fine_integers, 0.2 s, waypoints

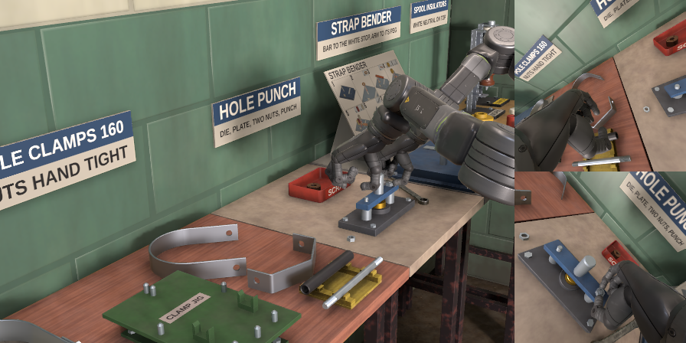R 521 -111 56, 0 0 -100, 100 2 0, 5, tips 18 32 106, 18 61 107, 7 43 69, -10 40 62, -21 39 55. L 535 189 153, 0 0 -100, -100 0 0, 14, tips 18 -26 106, 17 -67 107, 6 -44 75, -10 -40 66, -21 -39 60. Base. Camera 247 1334 606, 37 -87 -33, -92 -38 -4
52131,-11067,5593,-22012,-22353,6,476,1784,3218,10578,1836,6069,10733,669,4320,6930,-999,4004,6186,-2071,3920,5534,53511,18911,15266,22167,-22248,43,1449,1767,-2598,10624,1737,-6743,10734,607,-4351,7455,-982,-3990,6565,-2140,-3933,5992,0,0,0

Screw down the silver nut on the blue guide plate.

52082,-10972,5587,-26976,-16011,3,0,1884,4218,10178,2036,4969,10233,669,4320,6630,-999,4004,5886,-2071,3920,5334,53586,19036,15195,22160,-22239,47,1413,1670,-2508,10618,1733,-6749,10737,598,-4340,7415,-988,-4024,6537,-2123,-3932,6009,1,2,0
